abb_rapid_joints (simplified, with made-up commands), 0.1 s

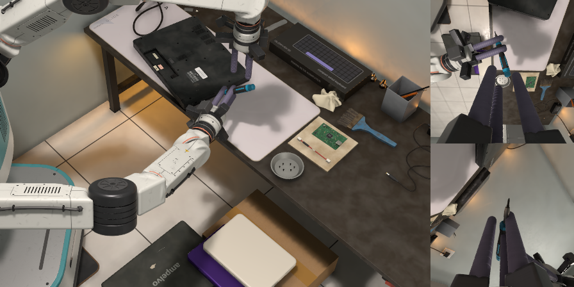R joints 91 2 58 74 116 -35 2, 706 293 150, 43 90 0, -90 43 -2, 21. L joints 135 -7 -15 63 42 -89 -15, 737 265 269, 0 1 -100, 51 86 0, 35. Torso joints 313. Camera 648 -1043 1582, 1 62 -78, 100 2 3
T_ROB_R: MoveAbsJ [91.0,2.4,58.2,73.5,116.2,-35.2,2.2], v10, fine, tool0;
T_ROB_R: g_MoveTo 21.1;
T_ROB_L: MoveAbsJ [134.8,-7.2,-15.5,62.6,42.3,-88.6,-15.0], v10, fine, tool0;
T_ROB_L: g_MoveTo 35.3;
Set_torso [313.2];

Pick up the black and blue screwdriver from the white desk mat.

T_ROB_R: MoveAbsJ [93.6,0.7,54.1,73.3,119.1,-38.6,-15.5], v200, fine, tool0;
T_ROB_R: g_MoveTo 0.2;
T_ROB_L: MoveAbsJ [139.0,-6.4,-14.7,68.3,40.1,-86.4,-30.8], v300, fine, tool0;
